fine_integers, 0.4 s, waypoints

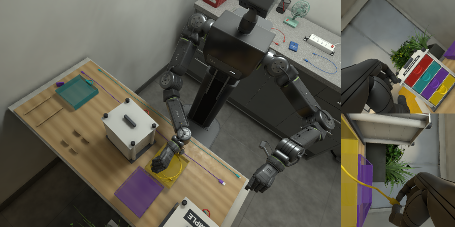R 714 -21 115, 66 -57 -48, 75 48 46, 2, tips 14 28 91, 15 47 92, 5 38 52, -9 36 47, -18 36 42. L 604 334 257, 51 -3 -86, -81 31 -50, 15, tips 14 -20 90, 14 -59 92, 5 -36 62, -8 -34 55, -18 -33 50. Base. Camera 945 84 1010, -49 -17 -85, -53 83 14
71427,-2081,11545,12282,16746,-937,189,1427,2833,9093,1533,4740,9244,535,3824,5246,-868,3579,4698,-1841,3559,4245,60393,33416,25664,-15622,21823,-4727,1503,1372,-1996,9036,1411,-5887,9181,538,-3632,6223,-840,-3390,5536,-1798,-3271,5013,0,0,0

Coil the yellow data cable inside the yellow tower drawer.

66690,-3137,10094,15019,16453,283,0,1715,4920,7777,2033,2754,7652,538,3748,5316,-897,3521,4671,-1811,3557,4238,60421,33394,25658,-15621,21821,-4728,1508,1373,-1977,9037,1376,-5926,9174,539,-3644,6168,-847,-3400,5484,-1740,-3270,4948,-4,8,0
